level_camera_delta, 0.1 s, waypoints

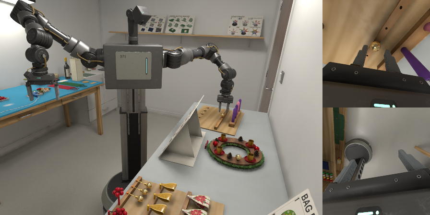R -572 331 974, 0 100 0, -99 0 -16, 110. L 499 559 1471, 0 100 0, 99 0 -14, 44. Base. Camera 645, 1 35 94, 100 -3 0

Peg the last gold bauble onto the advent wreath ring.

R500500499 L498523500500501500500 B500500500
